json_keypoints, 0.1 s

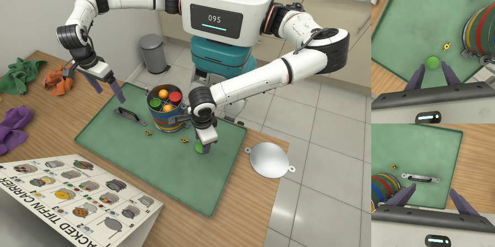R 519 -287 122, 0 0 -100, 0 -100 0, 114. L 520 130 49, -1 0 -100, -66 -75 0, 55. Base. Camera 782 253 679, -42 -30 -85, -47 88 -7
{"right": {"points": [519.0, -287.1, 242.0, 518.7, -220.2, 122.0, 518.8, -353.9, 122.0]}, "left": {"points": [520.9, 129.0, 168.5, 495.0, 101.4, 48.6, 545.0, 157.6, 48.4]}, "base": [0.0, 0.0, 0.000]}

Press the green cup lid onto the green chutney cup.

{"right": {"points": [519.0, -286.9, 242.2, 518.8, -220.0, 122.2, 518.7, -353.8, 122.2]}, "left": {"points": [521.4, 128.2, 152.5, 495.6, 100.6, 32.6, 545.5, 156.8, 32.5]}}
